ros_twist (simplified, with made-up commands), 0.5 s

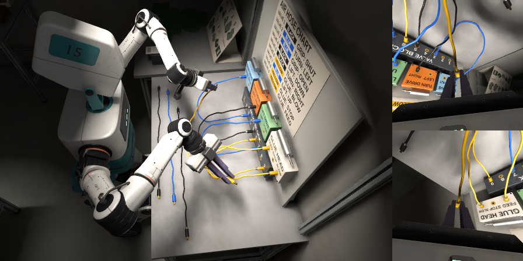R 523 -304 234, 60 -38 -70, 66 73 18, 13. L 527 148 234, 61 38 -70, -66 73 -18, 13. Base. Camera 374 -655 1037, 6 58 -82, 100 -10 0

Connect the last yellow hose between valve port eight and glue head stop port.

right_twist: {linear: {x: 0.105, y: 0.014, z: 0.016}, angular: {x: 0.18, y: -0.12, z: 0.47}}
right_gripper: {position: 0.000}
left_twist: {linear: {x: 0.113, y: -0.214, z: 0.015}, angular: {x: -0.19, y: -0.11, z: -0.50}}
left_gripper: {position: 0.000}
cmd_vel: {linear: {x: 0.000, y: 0.000}, angular: {z: 0.000}}
